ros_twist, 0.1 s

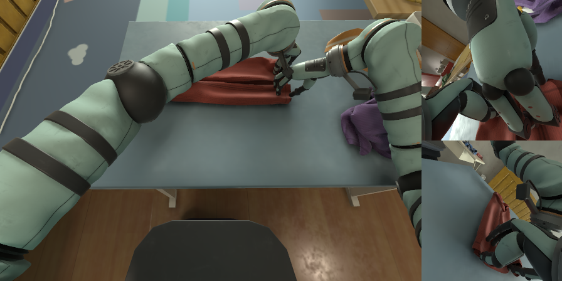R 529 -203 803, 6 12 -99, 22 97 13, 23, tips 13 24 104, 19 58 106, 3 60 106. L 614 -197 795, 10 8 -99, -55 83 1, 0, tips 12 -30 105, 18 -42 105, 2 -41 106. Base. Head 0 50. Camera 209 -1 1212, 40 0 -92, 0 -100 0

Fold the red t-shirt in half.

right_twist: {linear: {x: -0.002, y: -0.005, z: 0.016}, angular: {x: 0.16, y: 0.00, z: 0.09}}
right_gripper: {position: 0.042}
right_thumb: {thumb_x: -0.004, thumb_y: -0.024, thumb_z: -0.002}
right_index: {index_x: 0.000, index_y: 0.000, index_z: 0.000}
right_middle: {middle_x: 0.000, middle_y: 0.000, middle_z: 0.000}
left_twist: {linear: {x: 0.000, y: 0.000, z: 0.000}, angular: {x: 0.00, y: 0.00, z: 0.00}}
left_gripper: {position: 0.000}
left_thumb: {thumb_x: 0.000, thumb_y: 0.000, thumb_z: 0.000}
left_index: {index_x: 0.000, index_y: 0.000, index_z: 0.000}
left_middle: {middle_x: 0.000, middle_y: 0.000, middle_z: 0.000}
cmd_vel: {linear: {x: 0.000, y: 0.000}, angular: {z: 0.00}}
head: {pan: 0.00, tilt: 0.00}
